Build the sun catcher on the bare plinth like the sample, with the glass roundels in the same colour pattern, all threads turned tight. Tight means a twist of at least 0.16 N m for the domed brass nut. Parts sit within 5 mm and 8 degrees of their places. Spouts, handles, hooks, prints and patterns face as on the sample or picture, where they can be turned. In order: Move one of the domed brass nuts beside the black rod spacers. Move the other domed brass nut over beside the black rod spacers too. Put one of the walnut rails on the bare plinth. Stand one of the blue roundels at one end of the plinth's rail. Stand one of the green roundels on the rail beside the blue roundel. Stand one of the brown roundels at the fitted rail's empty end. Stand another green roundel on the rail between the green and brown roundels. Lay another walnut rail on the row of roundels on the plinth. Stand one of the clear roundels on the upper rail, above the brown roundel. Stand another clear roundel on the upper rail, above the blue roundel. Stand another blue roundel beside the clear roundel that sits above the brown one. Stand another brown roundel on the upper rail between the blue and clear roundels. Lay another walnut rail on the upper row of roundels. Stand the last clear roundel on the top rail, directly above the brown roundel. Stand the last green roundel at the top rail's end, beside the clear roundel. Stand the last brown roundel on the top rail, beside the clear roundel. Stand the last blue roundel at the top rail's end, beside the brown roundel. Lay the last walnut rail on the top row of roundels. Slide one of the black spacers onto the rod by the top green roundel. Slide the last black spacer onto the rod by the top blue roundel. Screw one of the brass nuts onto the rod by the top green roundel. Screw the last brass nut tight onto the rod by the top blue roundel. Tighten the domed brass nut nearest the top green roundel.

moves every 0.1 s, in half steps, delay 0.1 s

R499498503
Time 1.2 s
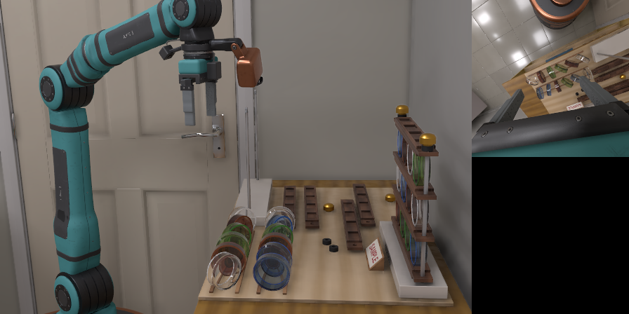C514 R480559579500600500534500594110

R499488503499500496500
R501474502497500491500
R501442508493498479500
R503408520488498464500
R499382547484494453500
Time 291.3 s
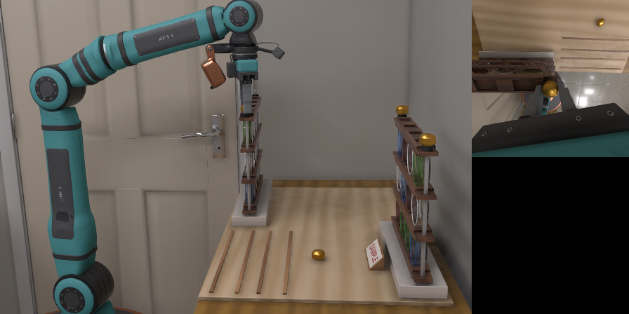C514 R505564636500600500513500401029

R498498502500412500508
R498498502500374500500
R498498499500362500500
R498498499500360500500
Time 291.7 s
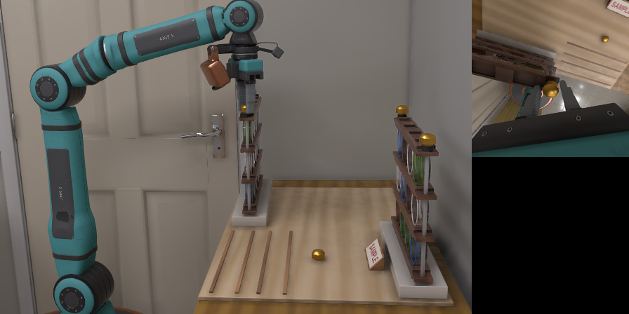C514 R506564636500600500556500417037

R497498500500360500500
R498498501500360500500
R496498502500360500500
R498498501500360500500
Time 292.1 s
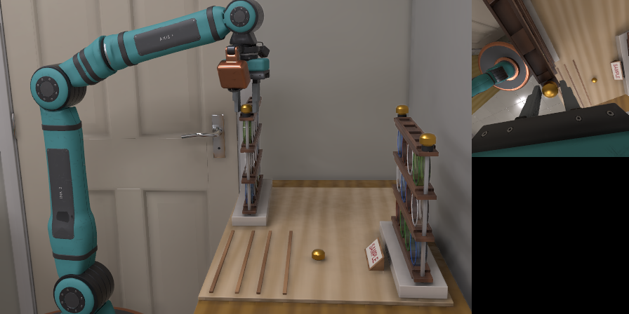C514 R506564636500600500598500482037

R498498500500360500500
R498498500500360500500
R498498499501360498500
R497498501501360498500
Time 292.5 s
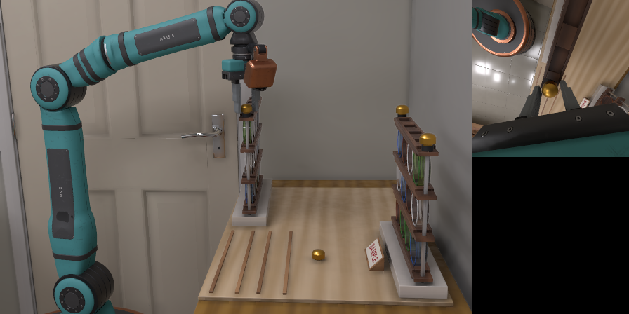C514 R506564636499600500582501557037

R497498500501360498500
R497498500500360500500
R498498501500360500500
R498498501500360500500
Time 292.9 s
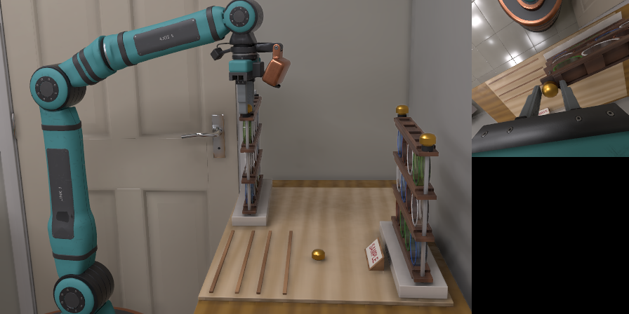C514 R506564636500600500517500599037

R498498500500360500500
R498498500500360500500
R497498501500360500500
R497498501500358500500
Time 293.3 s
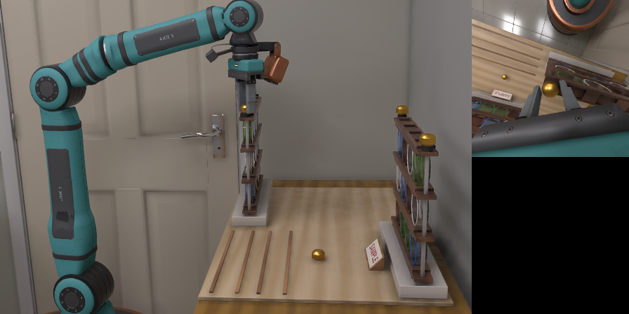C514 R506564636500600500442500581037

R497498500500366500500
R497498500500404500500
R498498501500446500500
hold
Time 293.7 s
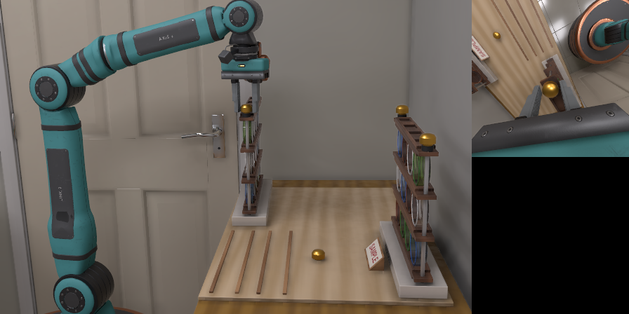C514 R506564636500600500403500526037

hold
hold
hold
R498498500500546500478
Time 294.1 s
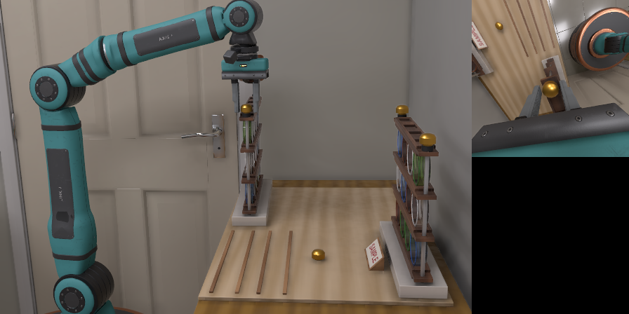C514 R506564636500600500402500521037

R498498498500590500500
R498498499500626500500
R497498499500636500500
R497498499500640500500
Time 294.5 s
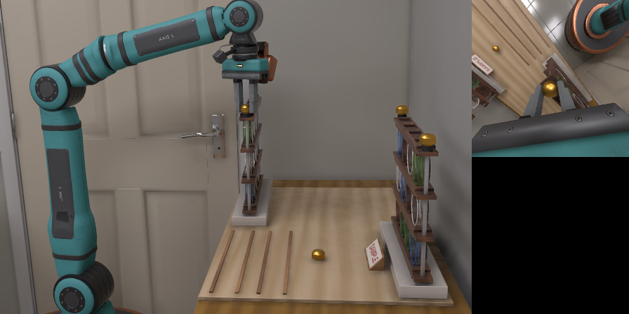C514 R506564636500600500429500571028

R497498500500640500500
R497498501500640500500
R497498501500640500500
R496498499500640500500
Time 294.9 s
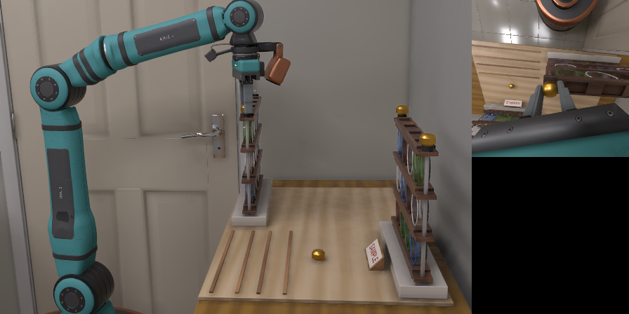C514 R506564636500600500500500600028

R496498500500640500500
R496498501500640500500
R496498502500640500500
R497498499500642500500
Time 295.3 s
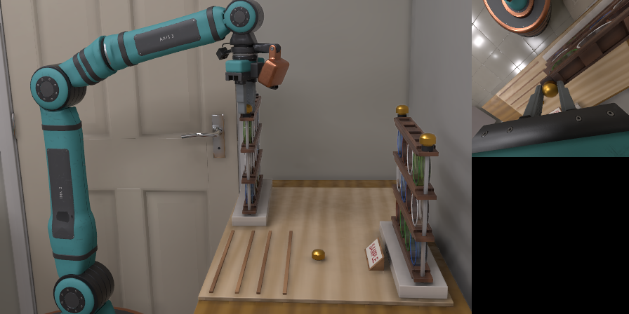C514 R506565636499600500571500570028

R497498500500642500500
R497498501500640500500
R497498501500640500500
R498498502500640500500
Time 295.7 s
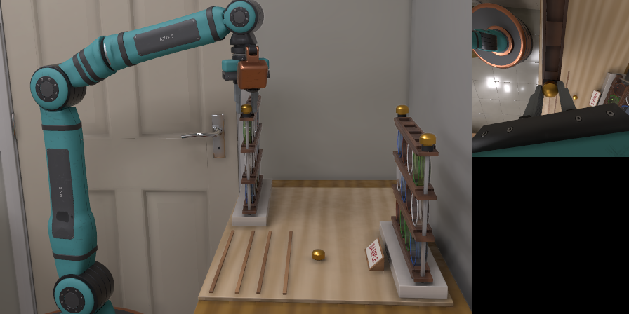C514 R506565635500600500600500498028

R498498502500640500500
R498498500500640500500
R498498501500640500500
R498498501500640500500
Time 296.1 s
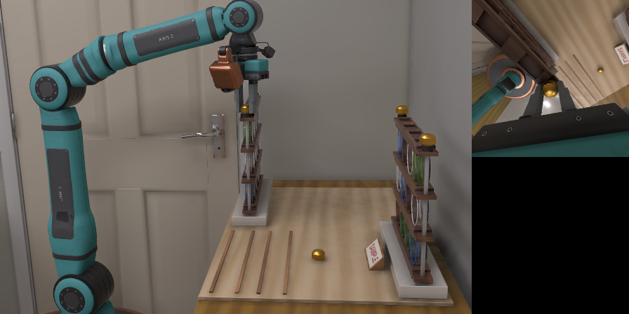C514 R505565636500600501569500427028

R499498501500634500500
R497498501500598500500
hold
hold
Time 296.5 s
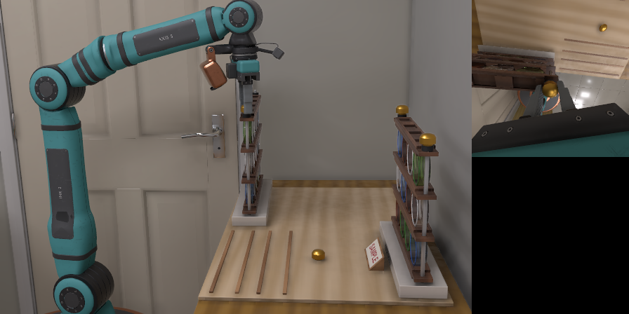C514 R505565636500600500515500401028

hold
hold
hold
R498498500500454500500
R498498500500408500500
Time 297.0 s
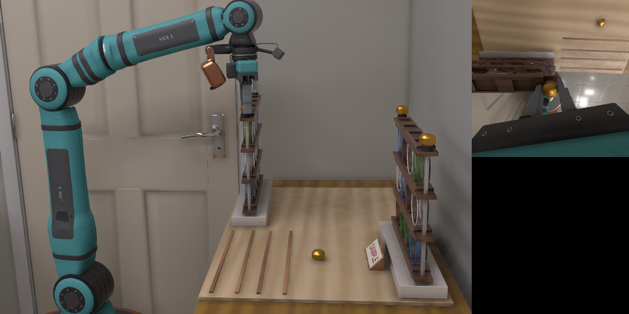C514 R505565636500600500514500401028

R498498500500370500500
R497498501500358500500
R497498501500354500500
R497498500500354500500
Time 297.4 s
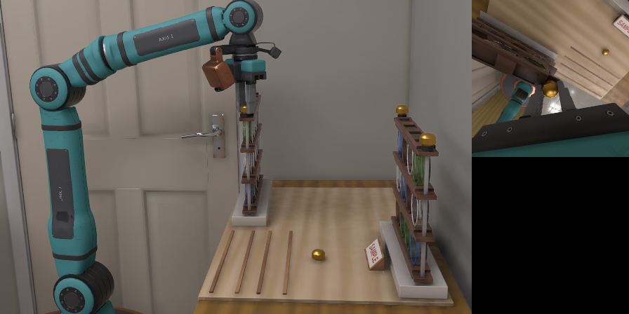C514 R505565636500600501573500432028

R498498501500354500500
R498498501500354500500
R498498500500354500500
R498498500500354500500
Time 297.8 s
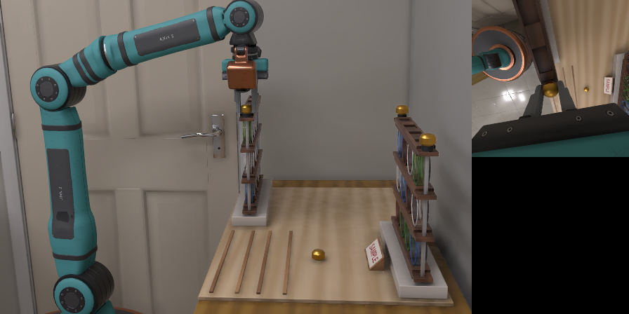C514 R506565635499600500600501508028

R498498502500352500500
R497498501500352500500
R497498501500352500500
R497498500500354500500
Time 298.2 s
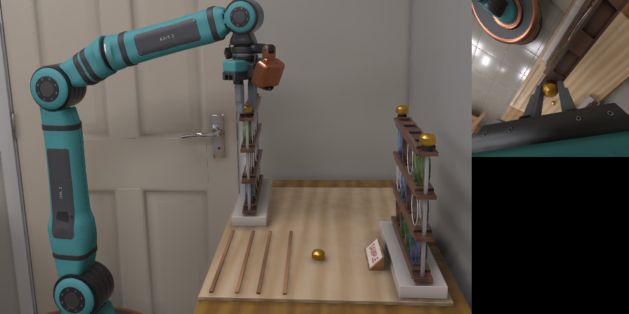C514 R506565636500600500561501579028

R496498500500354500500
R496498501500354500500
R496498501500354500500
R496496500500354500500
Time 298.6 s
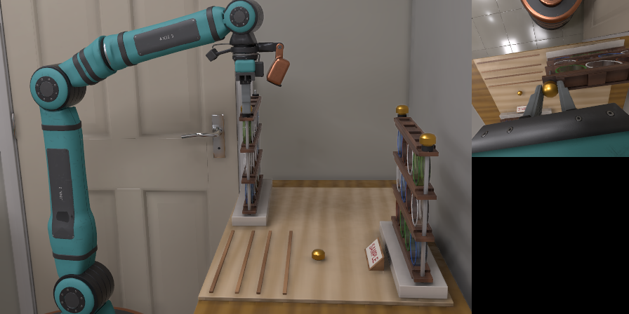C514 R506564636500600499483501599028

R496496499500352500500
R496496500500352500500
R497496500500352500500
R497496500500354500500
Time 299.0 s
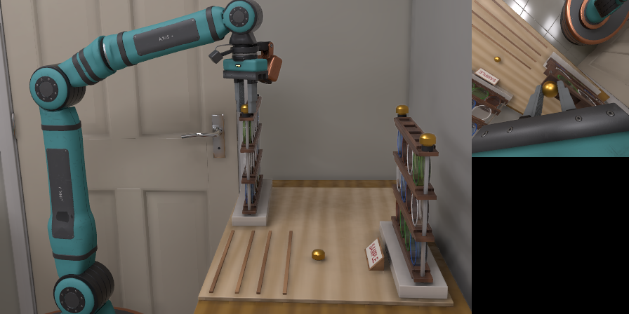C514 R506564636500600500416501554028

R497496499500354500500
R498496499500362500500
R498496500500400500500
R498498500500444502500
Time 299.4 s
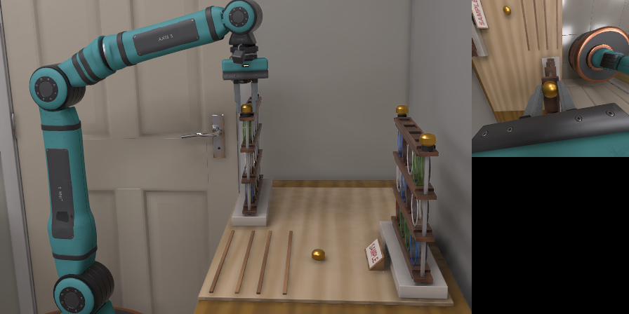C514 R506564636501600500403501477028

hold
hold
hold
R498498499500500500500
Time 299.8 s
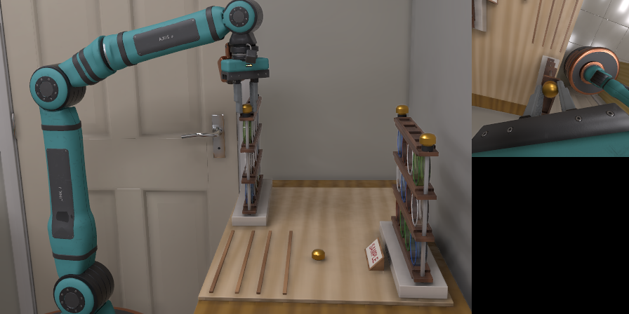C514 R505564636500600500408500462028

R498498499500500500514
hold
hold
hold
R497488501
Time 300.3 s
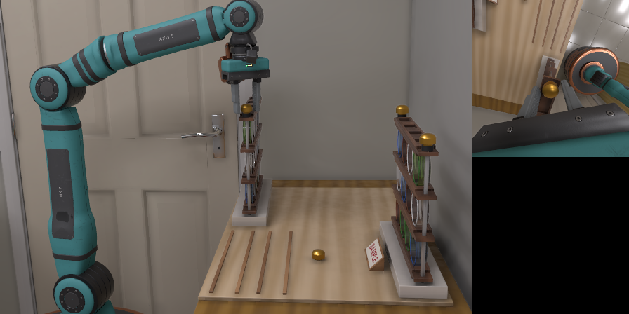C514 R506564635500600500408500462042

R497476501
R500464496
R502460484500498500500
R512476460500494500500
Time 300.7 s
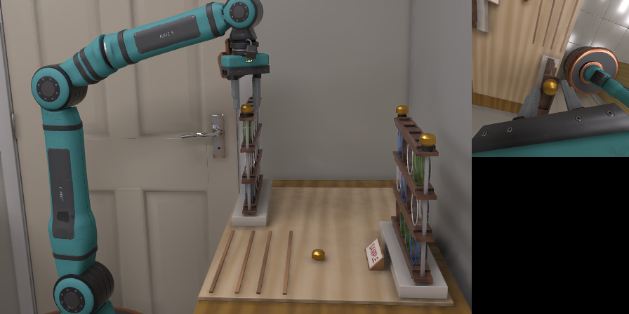C514 R506560635500600500408500462042

R525500428500490500500
R541532402500486500500
R554560382500484500500
R563580379498482499500
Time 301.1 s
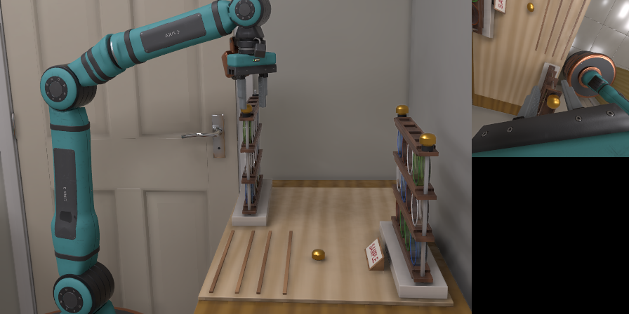C514 R512563621500600501410500456042

R567596384498482499500
R569608391498484499500
R569616399498486499500
R568624405500488500500
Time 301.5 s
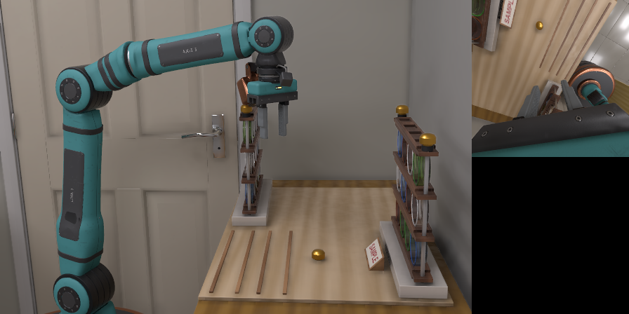C514 R523580603500600501415500447042

R566628409500488500500
R563630410498488499500
R559632412498488499500
R554628416498490499500
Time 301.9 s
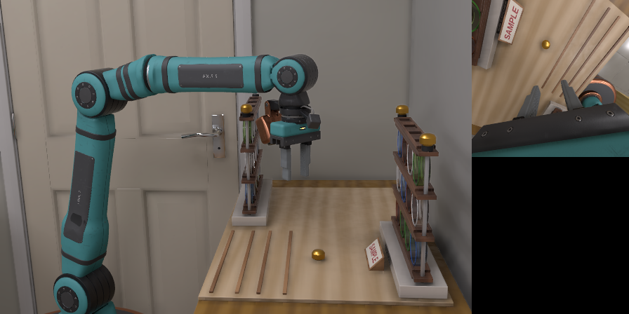C514 R534601588500600501419500442042

R548622423498490499500
R538604439498492499500
R524580458
R514550478
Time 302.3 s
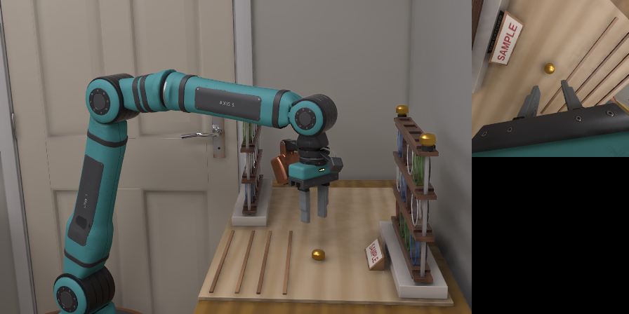C514 R541620576500600500422500438042

hold
R501508498
hold
hold
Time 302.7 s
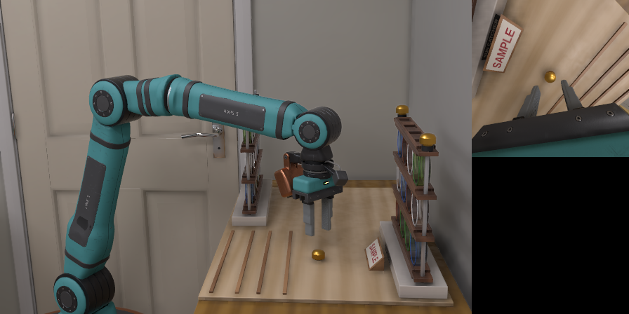C514 R542623575500600500422500438042

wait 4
R500496503
hold
hold
hold
R498514503
R498532503
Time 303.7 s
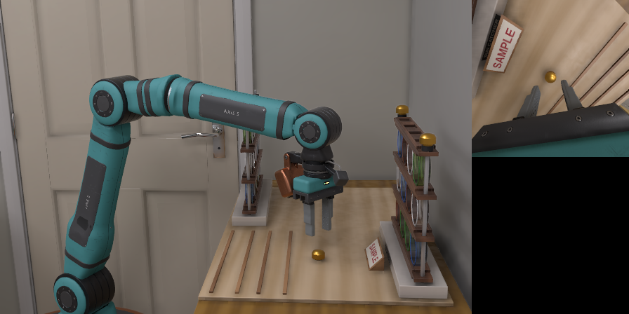C514 R542624575500600500422500438042

R498556503
R499570502
R499568502
R499556502
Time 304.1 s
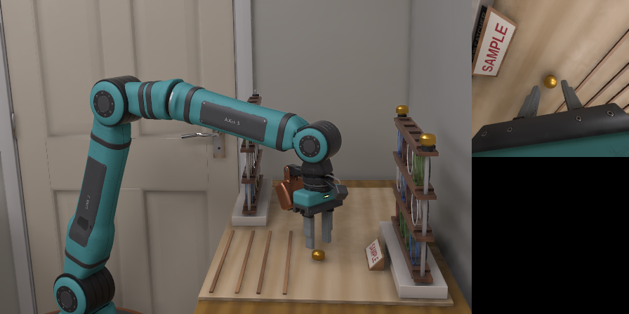C514 R542634575500600500422500438042

R499534502
hold
hold
hold
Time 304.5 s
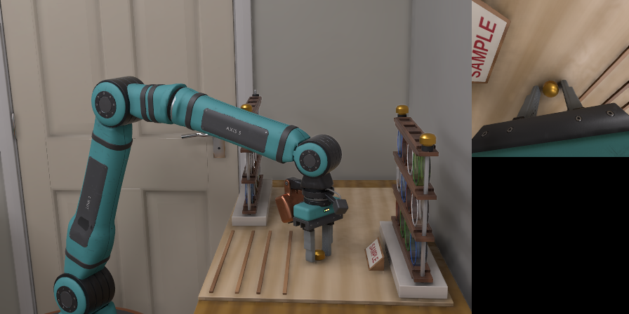C514 R542639575500600500422500438042

hold
R499498502500500500460
R499498502500500500460
R499498502500500500461
hold
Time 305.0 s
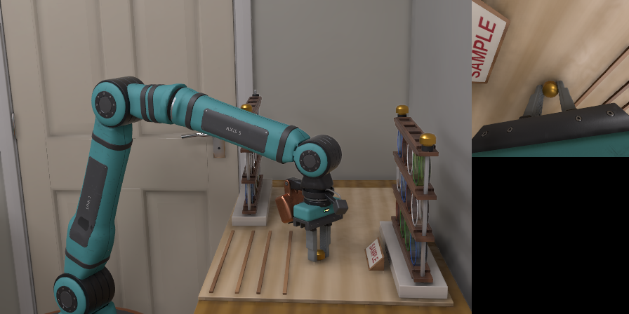C514 R542639575500600500422500438028

R498490503
R498476503
R498450512500498500500
R499422530500496500500
R499400558500494500500
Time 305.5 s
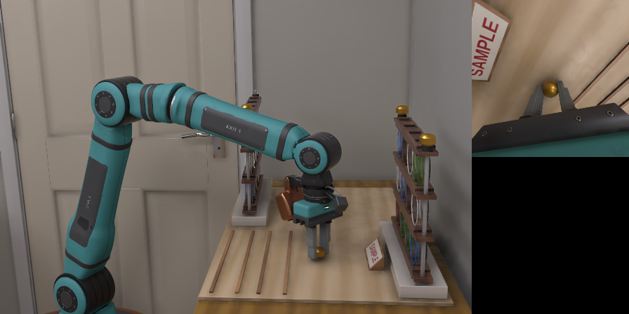C514 R542635576500600500422500437028

R499390590500492500500
R497386614500490500500
R497388628500488500500
R495392636500486500500
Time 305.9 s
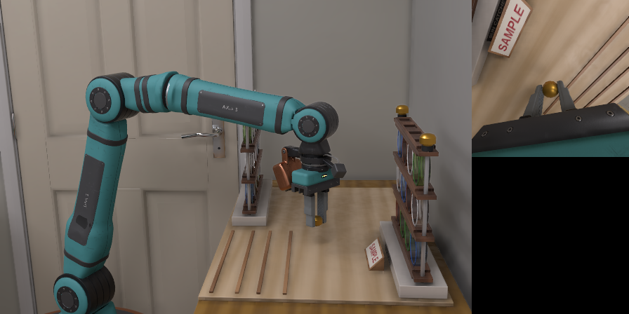C514 R542617590500600500425500434028

R496394639500486500500
R493398642500486500500
R492402643501486501500
R489406646503486500500
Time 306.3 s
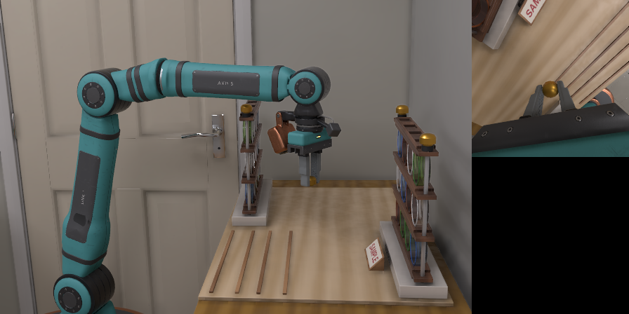C514 R541601612500600499430499428028

R486410648503486500500
R483414651501486499500
R479416652500484500500
R474422653500484500500
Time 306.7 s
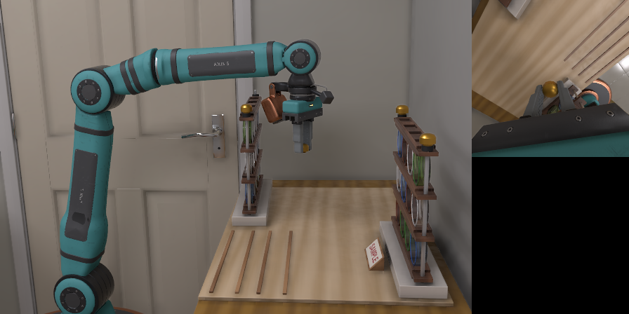C514 R539586636500600500436500423028

R469426653501484502500
R464428654503486500500
R458432652503486500500
R455434651502486499500
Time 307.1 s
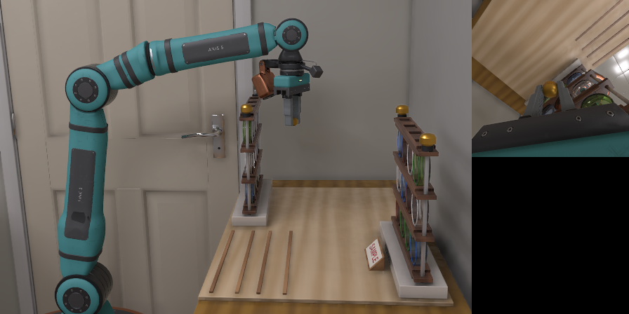C514 R535574661500600499443499418028

R450436652502486499500
R447438653502484499500
R447440653503482501500
R443444652501480502500
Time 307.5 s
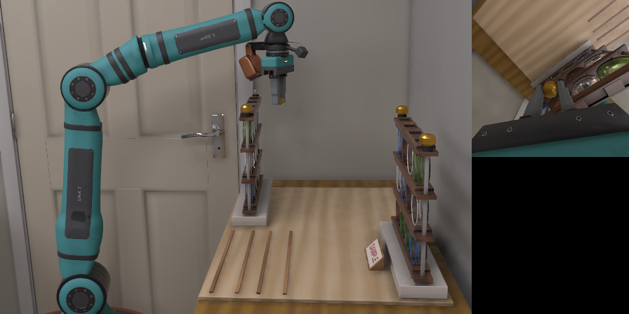C514 R527564686500600499450500413028

R442448651501476502500
R445460641502470499500
R450476624502462499500
R462494590502460499500
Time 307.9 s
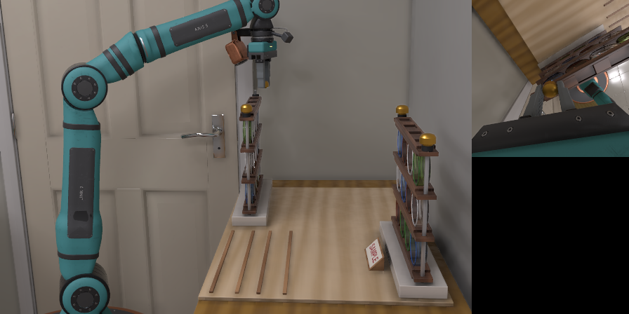C514 R518556710500600499463499407028

R477510553503462501500
R488516524502470501500
hold
R498504500500492500500
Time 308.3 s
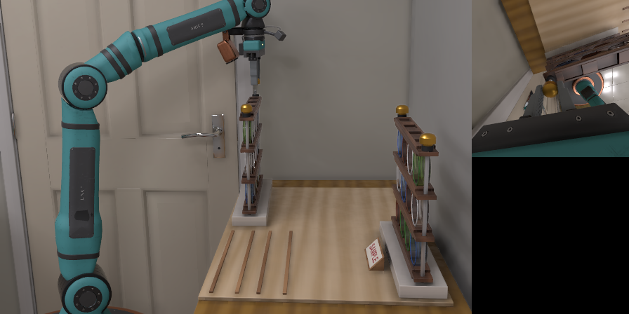C514 R515558719500600500482500402028

hold
hold
hold
hold
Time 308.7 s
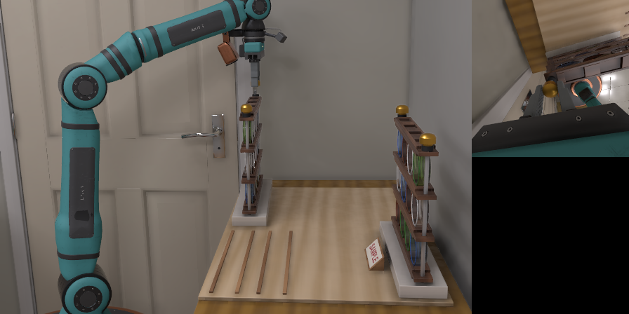C514 R515558720500600500484500401028

R495498497
R495498495
hold
R495496497
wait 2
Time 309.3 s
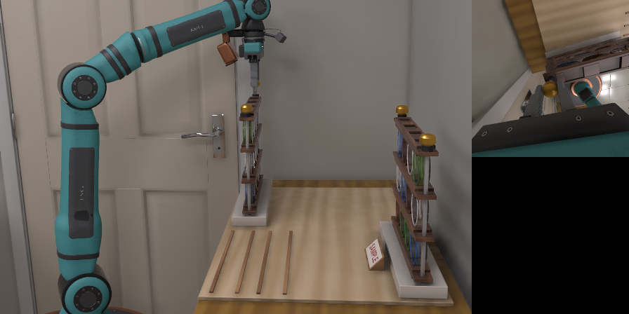C514 R515559719500600500484500401028

R496500499
R498502498
R498506498
R498508498
R496510499
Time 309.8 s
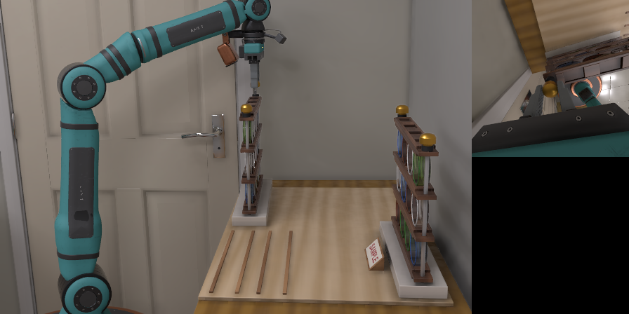C514 R515560719500600500484500401028

R496510499
R498510498
R498512498
R498496498
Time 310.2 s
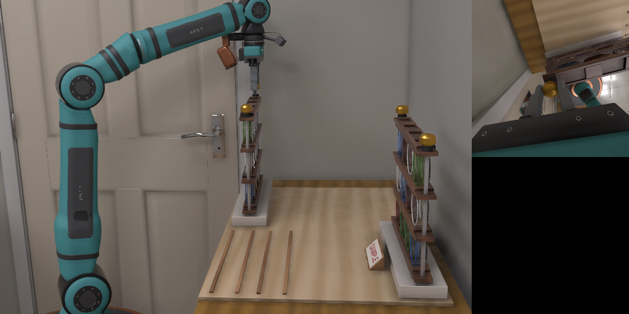C514 R515562719500600500484500401028

hold
hold
hold
hold
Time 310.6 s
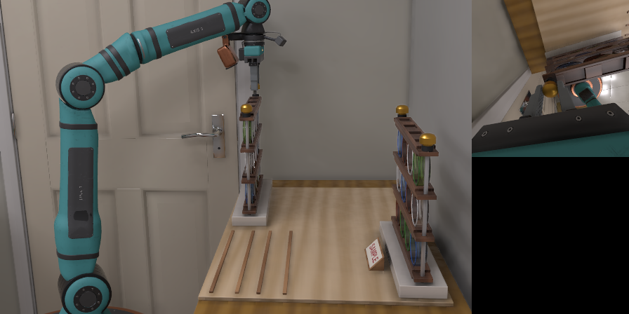C514 R515561719500600500484500401028

hold
hold
R498498498
R498498500
hold
R496498501
R495498497
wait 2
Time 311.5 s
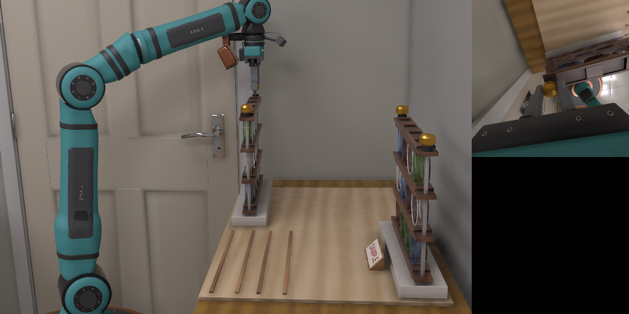C514 R515561719500600500484500401028

R498500498
R498502500
R498504500
R498504498
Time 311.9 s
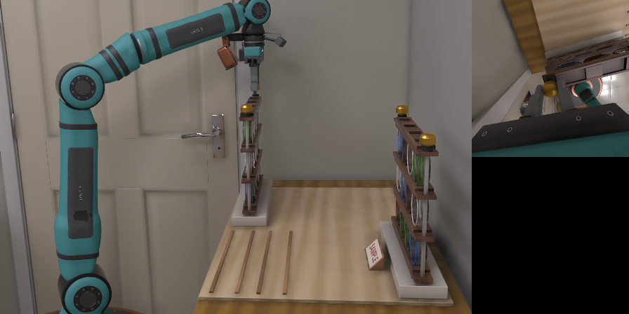C514 R515562719500600500484500401028

R496504499
hold
hold
hold
